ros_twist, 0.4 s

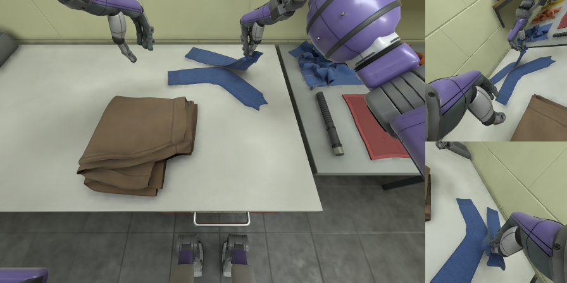R 659 -110 928, 0 0 -100, 75 66 0, 0, tips 13 39 125, 22 49 125, 5 50 126, -13 47 122. L 546 177 1002, 0 0 -100, -87 49 0, 40, tips 15 -20 124, 21 -74 125, 4 -75 125, -12 -75 122. Base. Head 0 62. Camera 163 0 1252, 47 0 -88, 0 -100 0

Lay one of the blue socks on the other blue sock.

right_twist: {linear: {x: -0.093, y: 0.006, z: -0.019}, angular: {x: 0.00, y: 0.00, z: 0.09}}
right_gripper: {position: 0.000}
right_thumb: {thumb_x: 0.000, thumb_y: 0.000, thumb_z: 0.000}
right_index: {index_x: 0.000, index_y: 0.000, index_z: 0.000}
right_middle: {middle_x: 0.000, middle_y: 0.000, middle_z: 0.000}
right_ring: {ring_x: 0.000, ring_y: 0.000, ring_z: 0.000}
left_twist: {linear: {x: 0.000, y: 0.000, z: 0.000}, angular: {x: 0.00, y: 0.00, z: 0.00}}
left_gripper: {position: 0.040}
left_thumb: {thumb_x: 0.000, thumb_y: 0.000, thumb_z: 0.000}
left_index: {index_x: 0.000, index_y: 0.000, index_z: 0.000}
left_middle: {middle_x: 0.000, middle_y: 0.000, middle_z: 0.000}
left_ring: {ring_x: 0.000, ring_y: 0.000, ring_z: 0.000}
cmd_vel: {linear: {x: 0.000, y: 0.000}, angular: {z: 0.000}}
head: {pan: 0.00, tilt: 0.00}
